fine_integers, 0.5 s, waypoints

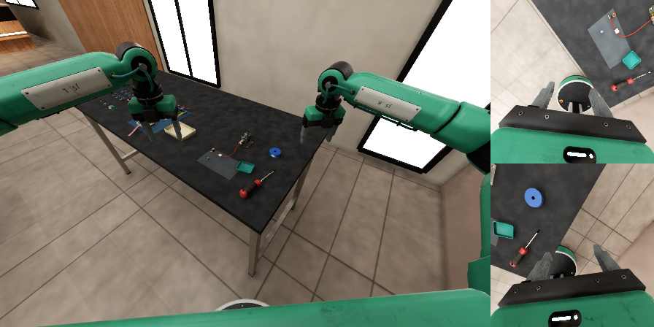R 626 -292 193, 3 -4 -100, 2 -100 4, 85. L 600 208 249, -1 0 -100, 5 -100 0, 70. Camera 136 -6 585, 70 -5 -71, -7 -100 0
62556,-29181,19312,31037,391,408,8457,59960,20814,24915,31362,823,-124,6989

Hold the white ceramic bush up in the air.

65228,-17017,15051,26353,4211,3842,2447,69388,13094,13645,29438,9199,-1342,3189
